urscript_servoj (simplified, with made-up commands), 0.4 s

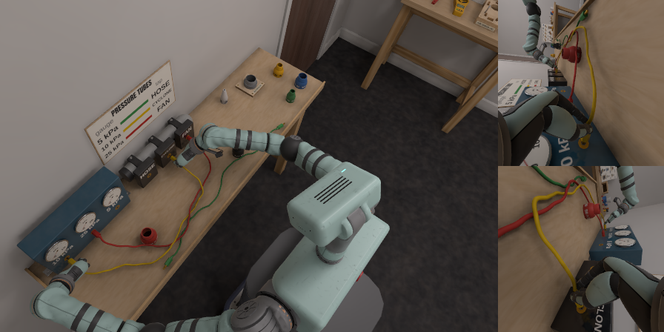R joints 63 27 -44 66 88 -58 -53, 648 -42 49, 55 1 -84, -2 100 0, 0, tips 11 31 105, 13 46 106, 5 38 53. L joints 41 44 12 55 106 -100 -87, 600 445 51, 58 2 -81, -4 100 0, 0, tips 13 -32 105, 14 -48 106, 5 -38 52. Torso joints 261. Base. Camera 79 367 1214, 27 -43 -86, -76 -65 9
right: servoj([1.1013, 0.4789, -0.7631, 1.1509, 1.5275, -1.0134, -0.9262])
right: rq_move(255)
right: set_thumb([0.011, 0.031, 0.105])
right: set_index([0.013, 0.046, 0.106])
right: set_middle([0.005, 0.038, 0.053])
left: servoj([0.7201, 0.7604, 0.2139, 0.9595, 1.8569, -1.7456, -1.5158])
left: rq_move(255)
left: set_thumb([0.013, -0.032, 0.105])
left: set_index([0.014, -0.048, 0.106])
left: set_middle([0.005, -0.038, 0.052])
set_torso([0.261])
set_base([0.000, 0.000, 0.0000])

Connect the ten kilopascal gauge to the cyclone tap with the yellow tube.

right: servoj([1.1185, 0.4561, -0.7569, 1.0921, 1.5439, -1.0110, -0.9660])
right: set_thumb([0.014, 0.046, 0.099])
right: set_index([0.016, 0.030, 0.099])
left: servoj([0.7599, 0.7565, 0.2061, 0.8965, 1.8411, -1.7382, -1.5458])
left: set_thumb([0.014, -0.047, 0.099])
left: set_index([0.016, -0.032, 0.099])
left: set_middle([0.005, -0.038, 0.053])
